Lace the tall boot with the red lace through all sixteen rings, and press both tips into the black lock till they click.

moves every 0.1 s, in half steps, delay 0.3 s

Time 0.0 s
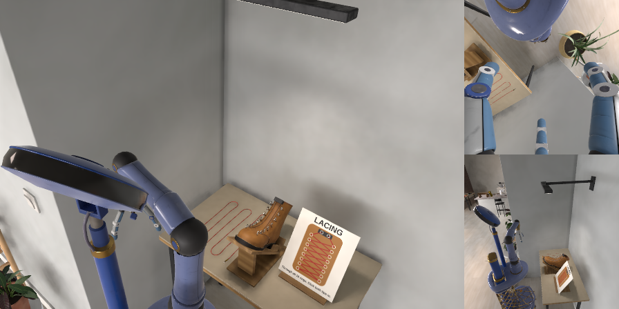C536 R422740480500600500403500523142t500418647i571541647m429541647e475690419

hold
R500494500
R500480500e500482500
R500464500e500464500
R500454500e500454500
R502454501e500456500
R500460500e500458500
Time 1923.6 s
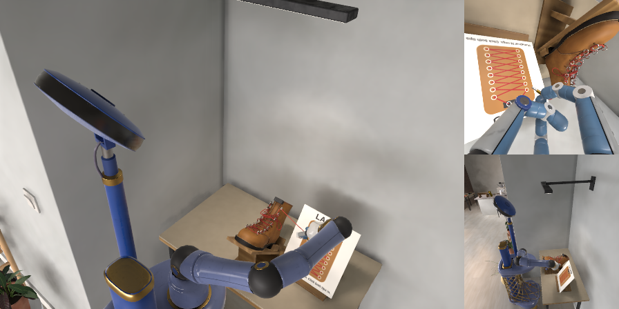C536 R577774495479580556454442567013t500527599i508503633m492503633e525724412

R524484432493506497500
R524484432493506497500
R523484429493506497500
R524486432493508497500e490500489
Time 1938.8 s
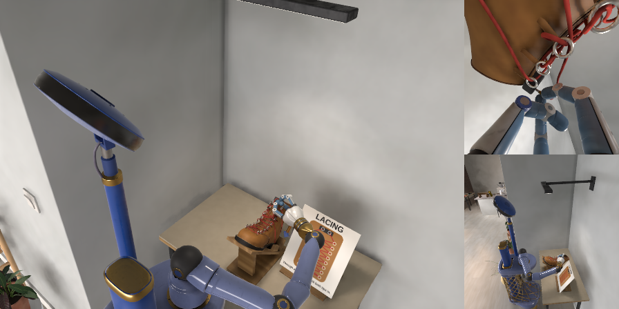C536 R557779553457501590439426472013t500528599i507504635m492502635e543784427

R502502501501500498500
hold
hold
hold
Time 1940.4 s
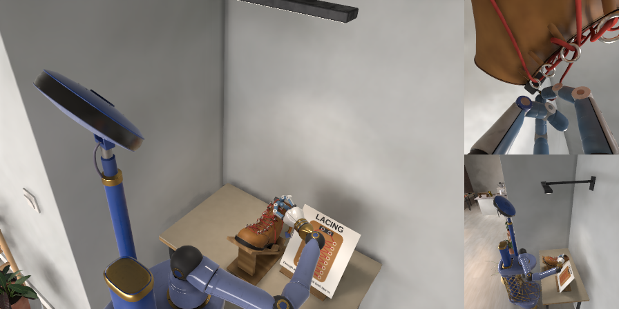C536 R557780554457501590436429470014t500528599i507505635m492503635e543785428

hold
R503504503
R504506506
hold
hold
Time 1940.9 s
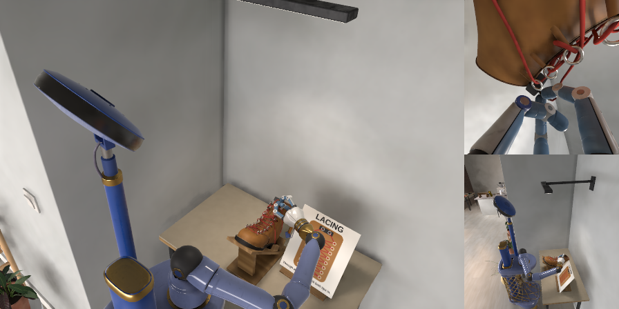C536 R558780554457501590436429470013t500528599i507504635m492503635e543785428

R501504503
hold
hold
R501502503
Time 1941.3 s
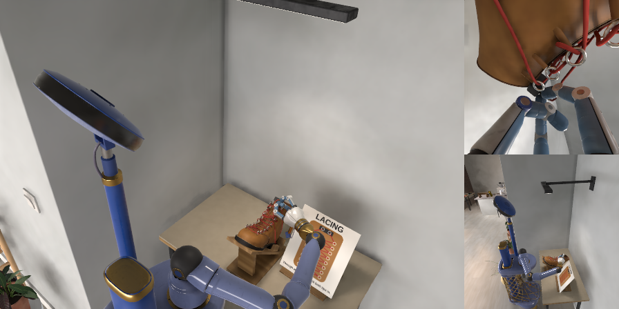C536 R558780554457501590436429470013t500528599i507504635m492503635e543785428

R501500503
R500500500
R500500500
R500500500
hold
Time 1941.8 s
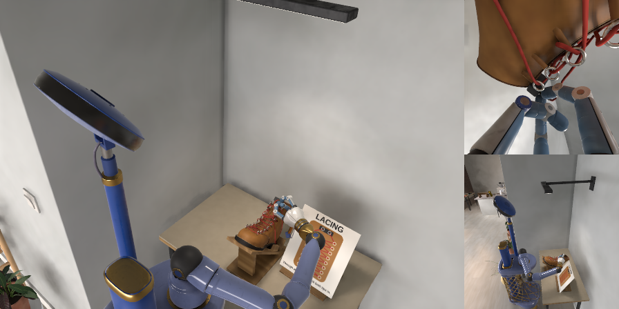C536 R558780554457501590436429470013t500528599i507504635m492503635e543785428

hold
R500498500
R498496499
R499496497
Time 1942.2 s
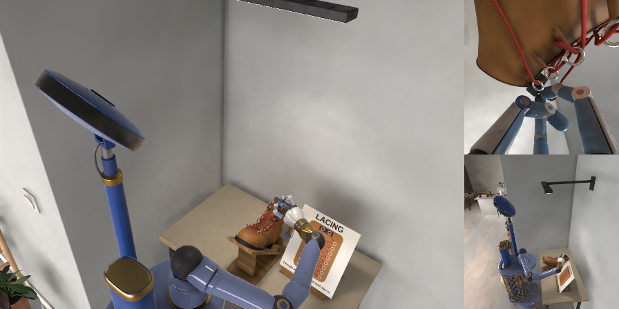C536 R558780554457501590436429471013t500528599i507503635m492502635e543785428

R497496497
hold
hold
hold
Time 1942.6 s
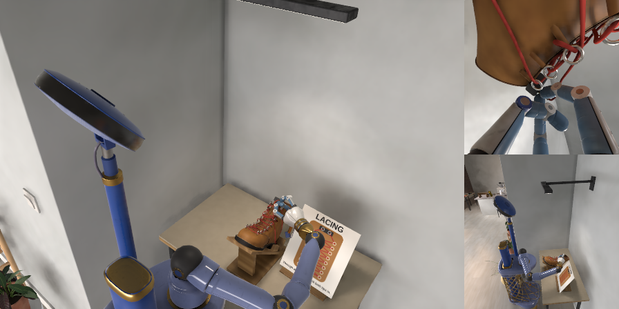C536 R557780554457501590436429471012t500528599i507501634m492500634e543785428

R501500498i495499497m506500497
R502502501
hold
Rt500499500
hold
Ri497499498m503499498
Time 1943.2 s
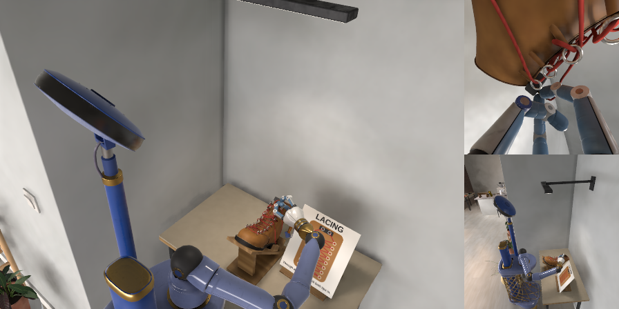C536 R557780554457501590436429470012t500528599i507502634m492500635e543785428

Rt500499499i504502503m496502503
Rt500500499i502501500m498501500
Rt500500499i502502500m498503500
Ri503503501m498504501
Ri504504503m497505503
Rt500501501m496504503
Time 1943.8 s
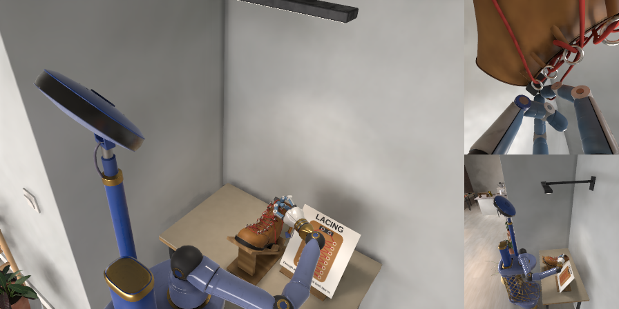C536 R557780554457501590436429471014t500527598i509503635m490501636e543785428

Ri504503503m496504503
Rt500500499i504503502m496504502
Rt500499500i504503502m496504502
Ri504503502m495503502
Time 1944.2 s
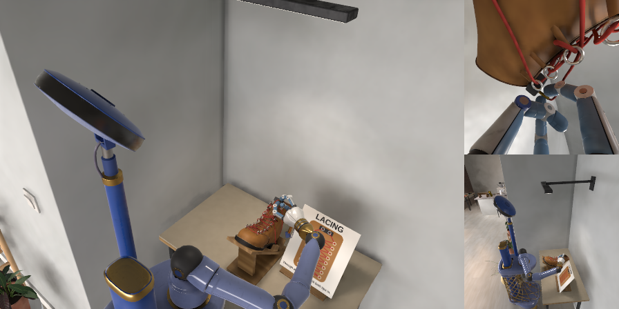C536 R557780554457501590436429471021t500527598i512506638m487506638e543785428

Rt500499499i505503502m495503502
Ri505503502m495503502
Rt500500499i505503502m495503502
Ri505503502m495503502
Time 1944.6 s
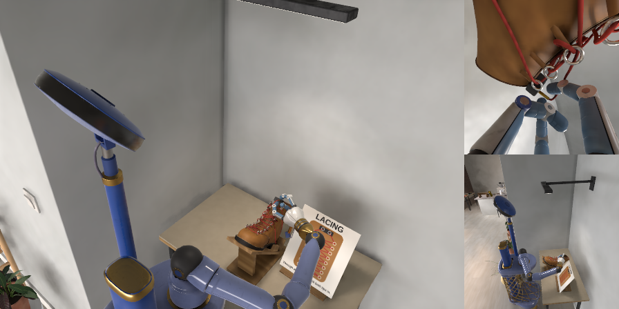C536 R557780554457501590436429471029t500526598i517510640m482511641e543785428

Rt500501501i505503502m495503502
Rt500501502i505503502m495503502
Rt500501502i504503501
Rt500501502i504502501m497502501
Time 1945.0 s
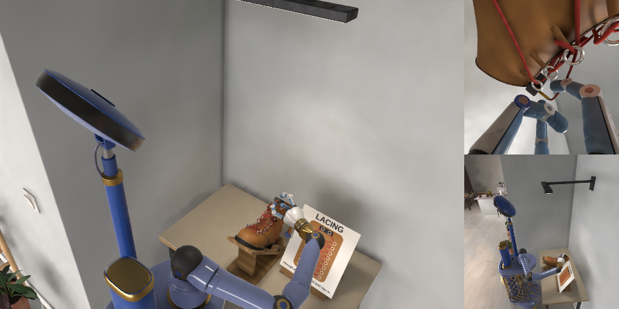C536 R557780554457501590436429471037t500526597i522513642m477513643e543785428

Rt500501502i503502501m498501501
Rt500501503i502501501m498501501
Ri501501501
Ri501501501m498501501
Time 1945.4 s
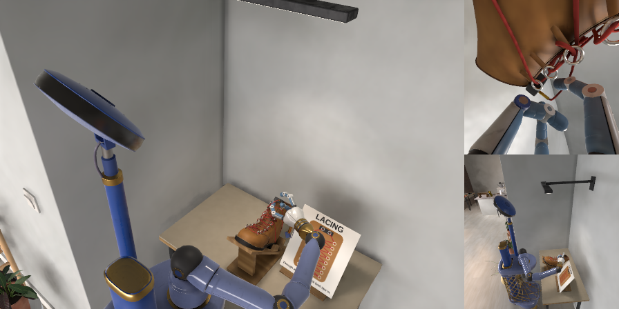C536 R557780554457501590436429471045t500528600i528516644m472516644e543785428

R502500495
R506498481t500500499i501501501
R511494470i501500501m499501501
R511490466t500500501i501500501m499501501
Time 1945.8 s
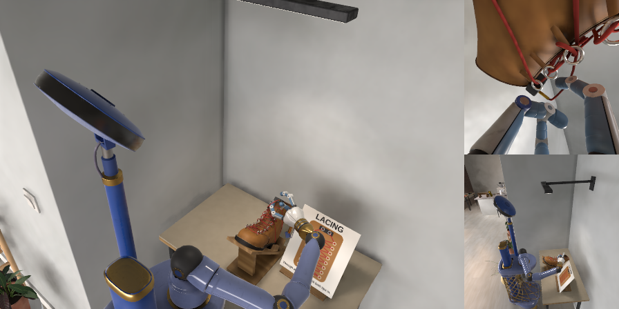C536 R558780554457501590436429471048t500529602i529517645m471517645e543785428

R508486467497502501500t500500501i501500501
R501476468490510508500
R493466473483516514500
R485460474479520517500t500500499
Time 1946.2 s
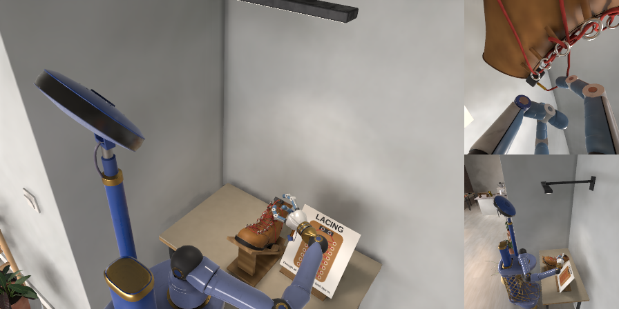C536 R560778547458502591436428472050t500529603i530517646m469518646e541784423

R485456476477520516500
R484456477477520518500
R482458486477522518500t500500501
R484464493477522518500
